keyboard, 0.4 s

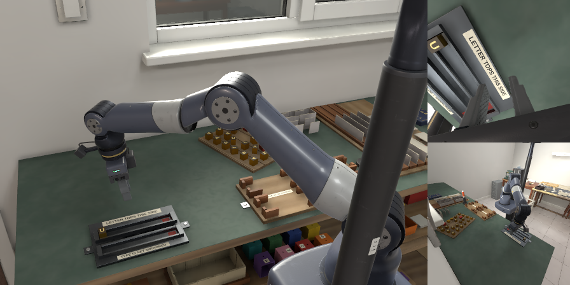R -225 643 842, 14 99 3, -23 0 97, 31. Base. Camera 728, 1 50 86, 100 -1 0

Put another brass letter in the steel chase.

> d56 r1 w99 k1 e14 j6
